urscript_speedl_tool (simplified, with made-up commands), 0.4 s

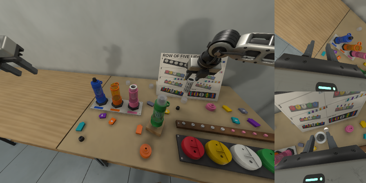R 283 250 408, 11 87 49, 98 0 -21, 39. L -402 156 298, -14 87 48, 96 0 27, 39. Base. Head -5 40. Camera 1268, 0 64 77, 100 0 0

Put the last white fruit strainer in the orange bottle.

right: speedl(in_tool([-0.021, -0.264, -0.090, 0.09, 0.00, -0.19]), a=5)
right: rq_move(177)
left: speedl(in_tool([0.000, 0.000, 0.000, 0.00, 0.00, 0.00]), a=5)
left: rq_move(165)
set_base([0.000, 0.000, 0.000])
set_head([0.00, 0.00])
